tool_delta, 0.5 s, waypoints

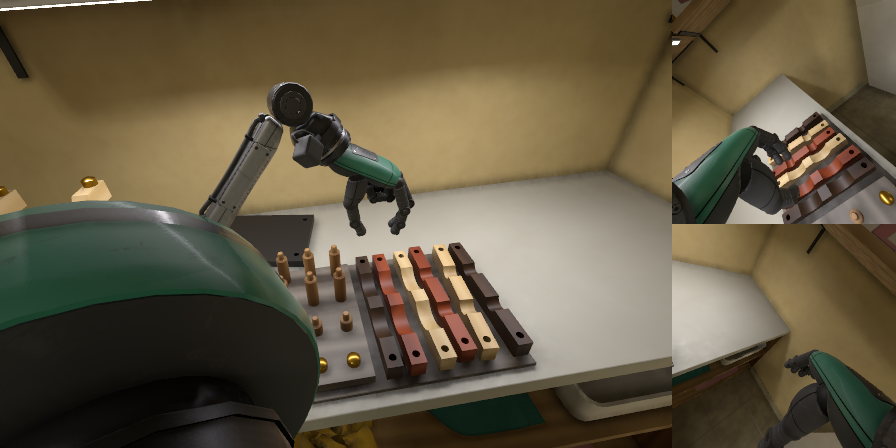R 408 187 79, 0 100 0, 82 0 57, 96, tips 15 -12 123, 21 106 124, 4 106 125, -13 107 122, -28 104 102. L 48 293 408, 4 100 0, -100 4 -9, 36, tips 15 -21 124, 24 -72 126, 6 -72 125, -10 -40 66, -21 -39 60. Base. Head 56 33. Camera 519, -3 57 82, 100 6 0

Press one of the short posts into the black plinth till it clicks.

R500500500 L526573631503503570495t500497500i500502499m501501500r499500500l500500500 B500500500
